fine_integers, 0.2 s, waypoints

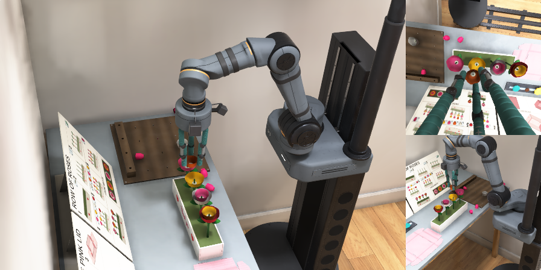R 473 134 224, -1 -1 -100, -77 64 0, 36. Base. Camera 821 1331 1332, -23 -74 -63, -96 27 5
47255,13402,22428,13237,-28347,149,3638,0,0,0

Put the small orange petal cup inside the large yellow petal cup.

47405,15013,19702,13285,-28395,24,3103,4,-62,0
